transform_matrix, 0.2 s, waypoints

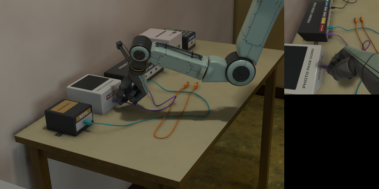R 620 -129 43, 67 1 -74, -61 -57 -55, 0, tips 27 59 144, 27 78 151, 7 49 77, -13 45 71. Base. Camera 590 1473 805, -3 -91 -42, -100 6 -5
matrix: 0.432 -0.607 0.667 0.620 -0.820 -0.572 0.011 -0.129 0.375 -0.552 -0.745 0.043; gripper: 0.000; thumb: 0.027 0.059 0.144; index: 0.027 0.078 0.151; middle: 0.007 0.049 0.077; ring: -0.013 0.045 0.071
base: 0.000 0.000 0.000

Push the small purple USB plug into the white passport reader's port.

matrix: 0.433 -0.600 0.673 0.628 -0.817 -0.577 0.011 -0.131 0.382 -0.554 -0.740 0.044; thumb: 0.028 0.060 0.143; index: 0.027 0.065 0.148
